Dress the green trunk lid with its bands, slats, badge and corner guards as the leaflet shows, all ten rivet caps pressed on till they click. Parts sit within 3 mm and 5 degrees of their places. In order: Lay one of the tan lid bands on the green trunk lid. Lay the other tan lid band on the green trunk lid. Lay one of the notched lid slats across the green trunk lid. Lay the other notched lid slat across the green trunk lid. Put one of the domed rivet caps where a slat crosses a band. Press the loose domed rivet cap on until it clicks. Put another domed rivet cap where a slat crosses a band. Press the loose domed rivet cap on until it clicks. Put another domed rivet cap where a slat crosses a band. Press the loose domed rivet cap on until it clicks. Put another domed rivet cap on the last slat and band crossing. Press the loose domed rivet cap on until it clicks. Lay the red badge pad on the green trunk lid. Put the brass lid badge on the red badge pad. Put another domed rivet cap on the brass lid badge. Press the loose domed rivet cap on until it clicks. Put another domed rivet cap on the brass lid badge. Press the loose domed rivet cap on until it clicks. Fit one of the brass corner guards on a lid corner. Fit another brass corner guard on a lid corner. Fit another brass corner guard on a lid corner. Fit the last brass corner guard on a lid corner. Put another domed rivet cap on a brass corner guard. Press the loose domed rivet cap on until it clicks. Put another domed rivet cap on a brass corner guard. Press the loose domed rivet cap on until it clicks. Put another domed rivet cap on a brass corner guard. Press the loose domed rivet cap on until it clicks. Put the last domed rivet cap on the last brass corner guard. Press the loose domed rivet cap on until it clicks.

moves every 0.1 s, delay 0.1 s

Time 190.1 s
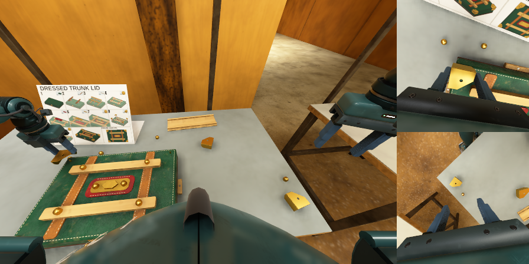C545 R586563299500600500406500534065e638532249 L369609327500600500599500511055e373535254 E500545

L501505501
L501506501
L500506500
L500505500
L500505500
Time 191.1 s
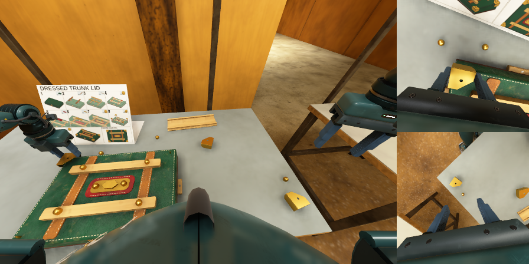C545 R586563299500600500406500534065e638532249 L370615327500600501599500511055e373536255 E500545

L500505500
L500505500
L500505500
L500504501
hold
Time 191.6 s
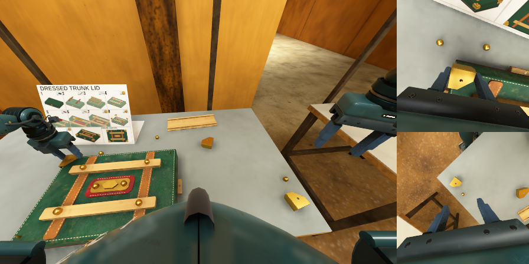C545 R586563299500600500406500534065e638532249 L370618327500600501599500511055e373537256 E500545

hold
hold
L500499501500501500510
L500499501500501500509
L500500500500500500500
hold
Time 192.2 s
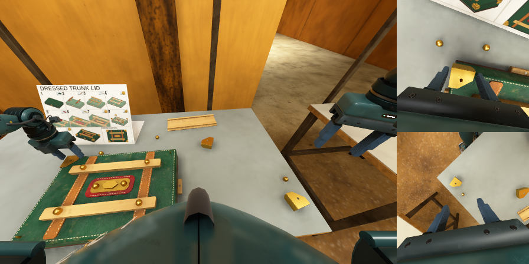C545 R586563299500600500406500534065e638532249 L370618328500600500599500510064e373537257 E500545

hold
hold
R501495499500503500505 L501493499
R502492496500507500500 L502484498500502500500
R504497491500515500500 L506471496500509500500
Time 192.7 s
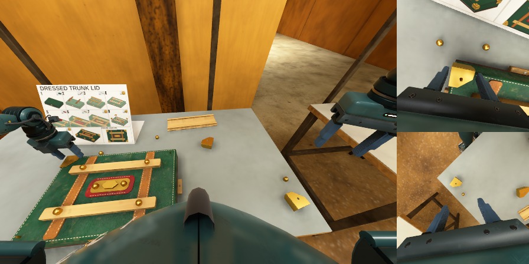C546 R587562298500600500407500536070e638532249 L370616327500600501599500511064e373537256 E500545

R506506487500523500500 L511462493500516500500
R507514486500530499500 L517458490500522500500
R506519487500533499500 L523460486500526500500
R504523489500533500500 L526464484500528500500
R504525492500532500500 L528468483499529500500
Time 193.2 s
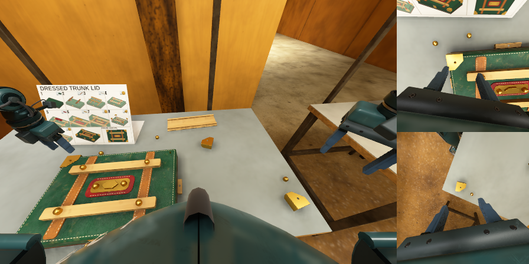C545 R590567292500600500434500575070e639534241 L379597322500600501597500475064e371535248 E500545

R503532494500528500500 L529472482499529500500
R502540496500523499500 L530474482499530500500
R502550497500514499500 L531475481500530500500
R501558499 L533475481500530500500
R501562499 L533476480499530500500
